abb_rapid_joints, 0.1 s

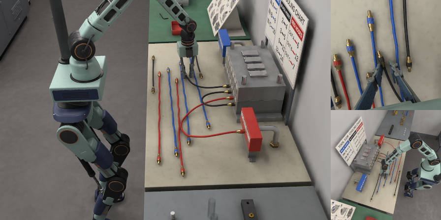R joints -17 42 7 100 -6 37 -74, 501 198 22, 0 2 -100, 98 17 1, 24. Torso joints 387. Base. Camera 384 -1483 1095, 0 79 -61, 100 -2 -3
MoveAbsJ [-16.9,42.0,6.8,100.3,-5.5,37.2,-73.6], vmax, fine, tool0;
g_MoveTo 23.6;
Set_torso [387.0];
Set_base [0.0,0.0,0.0];

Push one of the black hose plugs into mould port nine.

! wait
